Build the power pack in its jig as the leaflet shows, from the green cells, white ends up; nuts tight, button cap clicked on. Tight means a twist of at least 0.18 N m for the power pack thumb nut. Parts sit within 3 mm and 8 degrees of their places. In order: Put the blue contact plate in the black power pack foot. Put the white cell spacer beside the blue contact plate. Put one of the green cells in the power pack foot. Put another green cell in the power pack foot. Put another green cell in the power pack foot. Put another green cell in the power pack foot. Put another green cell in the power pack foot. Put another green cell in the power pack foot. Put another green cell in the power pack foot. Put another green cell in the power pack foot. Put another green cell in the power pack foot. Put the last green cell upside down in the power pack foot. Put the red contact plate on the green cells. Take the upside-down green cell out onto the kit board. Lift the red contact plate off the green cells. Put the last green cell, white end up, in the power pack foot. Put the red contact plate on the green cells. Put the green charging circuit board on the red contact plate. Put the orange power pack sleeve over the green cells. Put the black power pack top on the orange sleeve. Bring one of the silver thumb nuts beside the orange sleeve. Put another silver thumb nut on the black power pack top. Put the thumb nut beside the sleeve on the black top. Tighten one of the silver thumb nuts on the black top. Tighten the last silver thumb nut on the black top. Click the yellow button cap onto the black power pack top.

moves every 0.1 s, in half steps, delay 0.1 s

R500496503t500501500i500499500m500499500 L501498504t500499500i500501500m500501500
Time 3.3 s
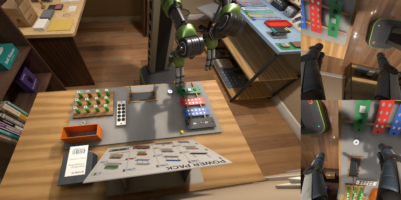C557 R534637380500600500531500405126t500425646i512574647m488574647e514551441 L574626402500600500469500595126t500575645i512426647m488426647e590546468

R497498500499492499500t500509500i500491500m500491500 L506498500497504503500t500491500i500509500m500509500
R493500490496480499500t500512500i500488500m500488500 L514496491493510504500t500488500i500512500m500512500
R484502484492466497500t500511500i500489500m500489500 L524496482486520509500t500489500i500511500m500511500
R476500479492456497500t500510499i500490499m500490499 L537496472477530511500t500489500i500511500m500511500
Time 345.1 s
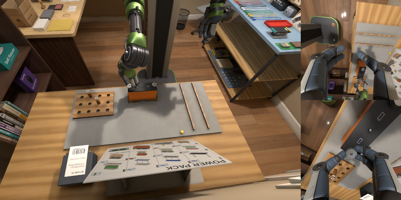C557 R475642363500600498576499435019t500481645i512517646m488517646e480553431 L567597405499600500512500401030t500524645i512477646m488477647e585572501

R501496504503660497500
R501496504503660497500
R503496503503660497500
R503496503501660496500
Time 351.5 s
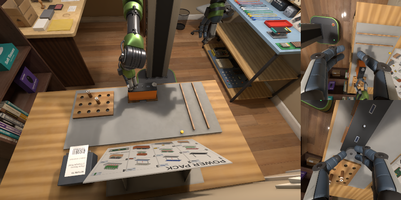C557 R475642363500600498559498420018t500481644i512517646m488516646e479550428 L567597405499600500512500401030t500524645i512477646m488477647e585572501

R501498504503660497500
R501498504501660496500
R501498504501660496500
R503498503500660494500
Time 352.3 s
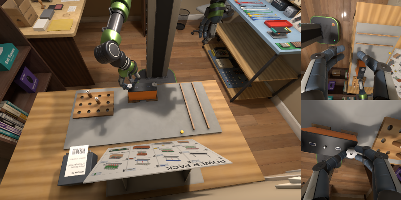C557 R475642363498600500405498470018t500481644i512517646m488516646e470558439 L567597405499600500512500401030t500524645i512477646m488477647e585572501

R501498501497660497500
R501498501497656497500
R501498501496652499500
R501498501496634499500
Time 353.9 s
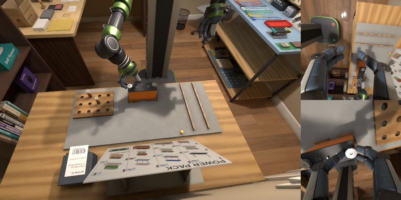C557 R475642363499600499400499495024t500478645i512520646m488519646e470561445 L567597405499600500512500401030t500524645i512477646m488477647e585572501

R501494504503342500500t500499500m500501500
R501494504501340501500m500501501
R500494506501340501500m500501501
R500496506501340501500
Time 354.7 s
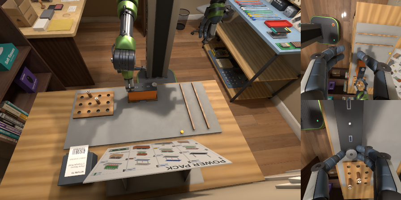C557 R475642363502600499527498404027t500477645i512521646m488522647e477548425 L567597405499600500512500401030t500524645i512477646m488477647e585572501

R496496501499340504500
R497496500499340504500
R497498500496340504500
R497498500496340504500
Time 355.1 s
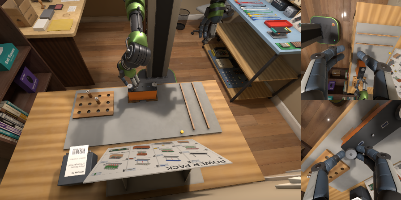C557 R475642363502600500592498461027t500477645i512521646m488522647e481557438 L567597405499600500512500401030t500524645i512477646m488477647e585572501

R499498499496340504500
R499496499494342503500
R499496499494346503500
R499496499493356501500t500504501i500496501m500496500
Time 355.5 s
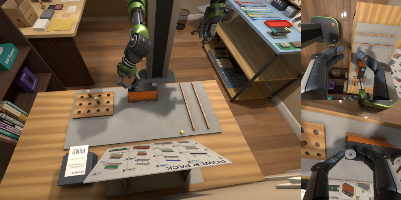C557 R475642363502600502588498547027t500477645i512521646m488522647e480565454 L567597405499600500512500401030t500524645i512477646m488477647e585572501

R500496497493378501500t500499501
R501496496494406500500t500502499i500501500m500499499
R500496497494444500500t500505498i500499499m500498499
Rt500512496i500493497m500492497
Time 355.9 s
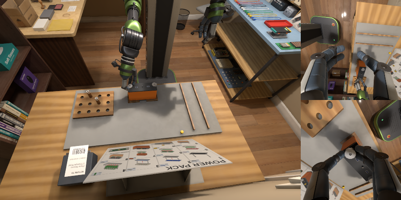C557 R475642363500600501534499594024t500477646i512519647m488518647e477569464 L567597405499600500512500401030t500524645i512477646m488477647e585572501

Rt500512497i500491498m500491498
Rt500510497
Rm500492498
Rt500508497i500495498m500493498
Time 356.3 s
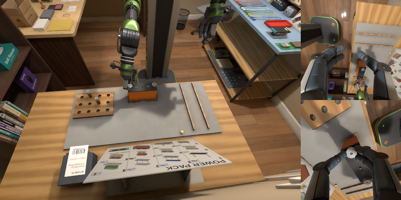C557 R475642363500600500523500597018t500482645i512517646m488517646e476569465 L567597405499600500512500401030t500524645i512477646m488477647e585572501

R500498503500516500500
R500498503500540500500t500507497m500494498
R500498503500574500500t500507498i500496499
R500498503500606500500
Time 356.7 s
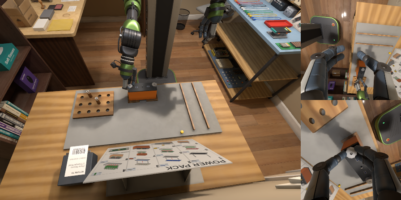C557 R475642363501600500535500594018t500481645i512516646m488517646e477569465 L567597405499600500512500401030t500524645i512477646m488477647e585572501

R499498504500628500500t500509497i500495499m500493498
R499498504501642501500
R499498504501648501500i500496499m500494498
R500498503501650501500t500508497
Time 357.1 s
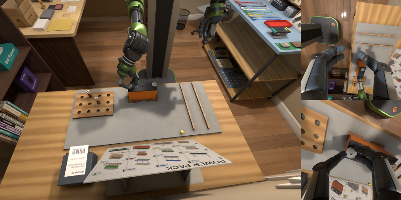C557 R475642363502600500587499549018t500481645i512516646m488516646e479567457 L567597405499600500512500401030t500524645i512477646m488477647e585572501

R500498503501648501500
R500498503501648501500
R500498506501648501500
R500496506503650500500
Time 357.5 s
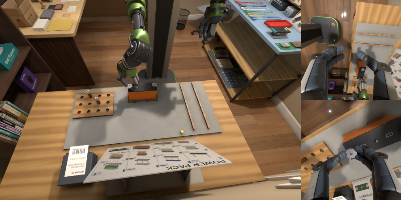C557 R475642363501600499594498467018t500481644i512516646m488516646e481560442 L567597405499600500512500401030t500524645i512477646m488477647e585572501

R500496506503650500500
R501496504503650500500
R501496504503648500500
R501496504503648500500
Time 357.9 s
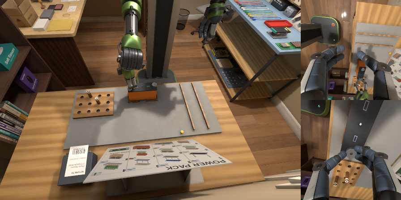C557 R475642363500600498538499407018t500481644i512516646m488516646e479550427 L567597405499600500512500401030t500524645i512477646m488477647e585572501

R501496504501648499500
R503496503501650499500
R503498503500650497500
R503498503500650497500
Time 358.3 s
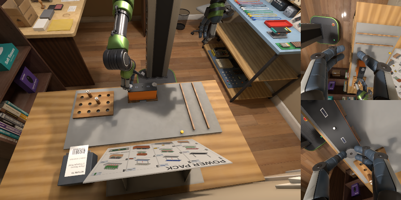C557 R475642363499600499466499406018t500481644i512516646m488516646e473548425 L567597405499600500512500401030t500524645i512477646m488477647e585572501

R503496503500648497500
R503496503500648497500
R501498501500648497500
R501498501500650497500
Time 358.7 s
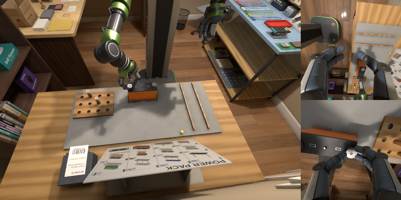C557 R475642363499600500404499473018t500481644i512516646m488516646e470557438 L567597405499600500512500401030t500524645i512477646m488477647e585572501

R501496501499650499500
R501496501499648499500
R501496501497634497500
R501496501497610497500t500508498i500495498
